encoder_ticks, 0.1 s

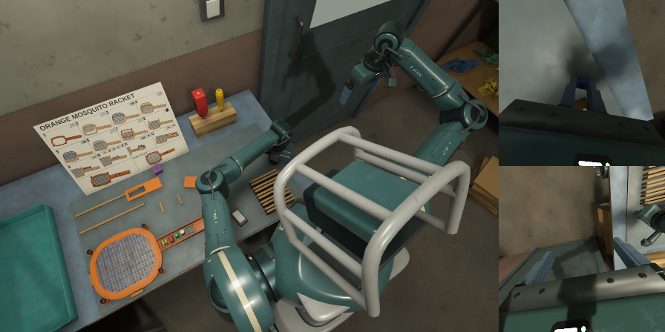R joints 126 74 -99 103 -74 113 -149, 382 -398 325, 0 0 -100, 0 100 0, 110. L joints 71 -11 -87 67 -110 89 33, 417 -138 35, 0 0 -100, -70 -72 0, 21. Torso joints 380. Base. Camera 28 225 989, 38 -25 -89, -48 -88 3
3477,2893,925,3215,1201,3330,349,110,2850,1924,1061,2810,794,3058,2428,21,380,0,0,2048

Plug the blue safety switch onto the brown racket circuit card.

3477,2893,925,3216,1201,3330,350,110,2877,1935,1080,2841,814,3088,2436,0,380,0,0,2048
